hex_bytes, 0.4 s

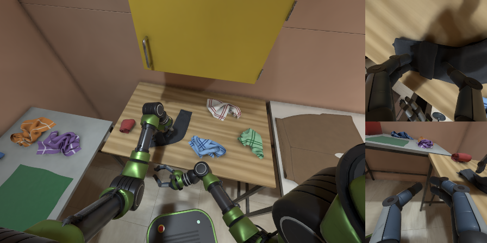R -130 795 245, -92 21 34, 29 -26 92, 14, tips 0 -16 145, 12 15 147, -12 15 147. L -125 781 453, -25 96 -9, 91 27 31, 61, tips 0 39 145, 12 -40 147, -12 -39 147. Base. Head -9 54. Camera 1595, 0 82 58, 100 0 0

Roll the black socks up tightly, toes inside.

800800800800800800E3F8008008008008008008008008007F582B84367F7FB8019A08007C1801800836800800824800800800800800800
